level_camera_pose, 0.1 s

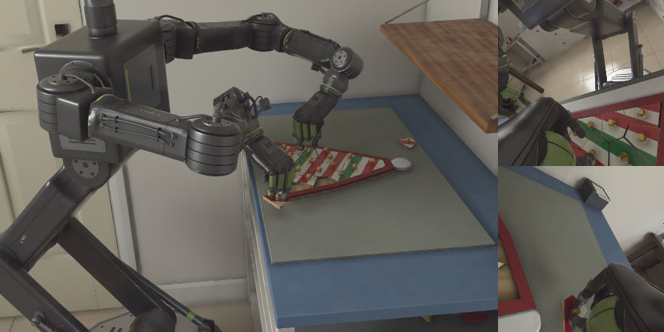R 35 697 1267, 0 100 0, 81 0 -58, 1, tips 15 34 124, 17 56 126, 7 44 71, -10 40 63, -21 39 57. L 121 683 1499, 0 100 -1, 86 1 51, 13, tips 15 -28 125, 15 -66 126, 7 -44 71, -10 -40 64, -21 -39 58. Base. Camera 757, -2 44 90, 100 4 0
R509674567500600500581500442001t500500500i500500500m500500500r500500500l500500500 L530671625500600499586501551013t500500500i500500500m500500500r500500500l500500500 B500500500

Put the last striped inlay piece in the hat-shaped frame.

R511671569500600500587500450000t502513496i501487495m500500498r500500498l501501498 L542671629500600499565501576013m499500502r500500501l500500502
